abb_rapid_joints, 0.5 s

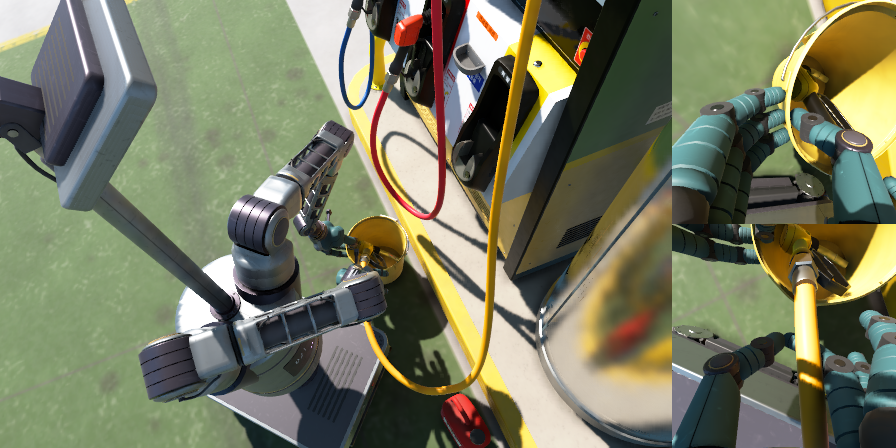R joints -43 116 15 83 50 -11 -30, 97 410 315, -23 27 -94, 92 38 -11, 0, tips 0 -12 231, 37 124 232, 0 9 235, -37 124 232. L joints 92 90 -17 97 142 54 -35, -37 567 247, 26 26 -93, 91 27 33, 1, tips 0 22 232, 37 -10 233, 0 -7 234, -37 1 232. Torso joints 25. Camera 612 -152 2184, -33 36 -87, 89 43 -16
T_ROB_R: MoveAbsJ [-42.5,116.5,15.0,83.0,49.9,-11.3,-30.0], vmax, fine, tool0;
T_ROB_R: g_MoveTo 0.0;
T_ROB_R: Set_thumb [0.0,-11.9,230.8];
T_ROB_R: Set_index [36.8,124.0,232.0];
T_ROB_R: Set_middle [0.0,9.1,235.1];
T_ROB_R: Set_ring [-36.8,123.9,232.2];
T_ROB_L: MoveAbsJ [91.9,89.7,-16.9,97.2,142.2,53.6,-35.5], vmax, fine, tool0;
T_ROB_L: g_MoveTo 1.3;
T_ROB_L: Set_thumb [0.0,22.1,231.5];
T_ROB_L: Set_index [36.8,-9.6,233.3];
T_ROB_L: Set_middle [0.0,-7.5,233.8];
T_ROB_L: Set_ring [-36.8,0.6,231.7];
Set_torso [24.7];

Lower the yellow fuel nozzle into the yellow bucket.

T_ROB_R: MoveAbsJ [-42.4,116.5,15.1,83.0,49.7,-11.5,-30.0], vmax, fine, tool0;
T_ROB_R: Set_thumb [0.0,8.8,220.4];
T_ROB_R: Set_index [36.9,123.8,231.8];
T_ROB_R: Set_middle [0.0,-27.0,215.0];
T_ROB_R: Set_ring [-36.9,124.6,232.4];
T_ROB_L: MoveAbsJ [91.9,89.9,-17.3,96.9,141.7,53.6,-35.8], vmax, fine, tool0;
T_ROB_L: g_MoveTo 0.0;
T_ROB_L: Set_thumb [0.0,9.2,226.3];
T_ROB_L: Set_index [36.9,-0.3,229.3];
T_ROB_L: Set_middle [0.0,-4.6,232.9];
T_ROB_L: Set_ring [-36.9,-0.4,231.7];
